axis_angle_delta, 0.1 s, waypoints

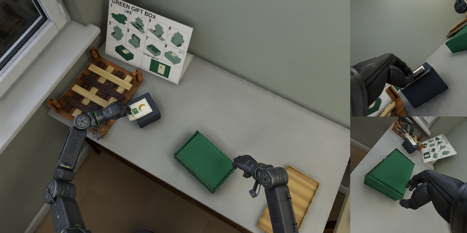R 603 -116 154, -2 -4 -100, 34 94 -4, 32, tips 13 17 105, 18 62 105, 4 62 105, -11 63 102, -23 64 92. L 605 424 93, 55 -42 -72, -63 37 -69, 0, tips 13 -36 103, 17 -45 105, 3 -46 105, -10 -45 102, -23 -43 92. Base. Camera 263 -15 1316, 33 19 -93, 50 -87 0

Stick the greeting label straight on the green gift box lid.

right position: -0.1 0.0 0.1; rotation: 0.22 -0.93 -0.28 0.1; gripper: 3.1; thumb: 0.0 0.0 0.0; index: -0.1 0.0 0.0; middle: 0.0 -0.1 0.0; little: 0.0 0.0 0.0
left position: -0.4 0.3 2.8; rotation: -0.75 -0.64 0.19 5.2; thumb: 0.2 -0.8 -0.3; index: 0.0 0.8 -0.4; middle: 0.0 0.3 -0.1; ring: 0.0 0.2 -0.1; little: 0.0 -0.1 0.0
base: 0.0 0.0 0.0
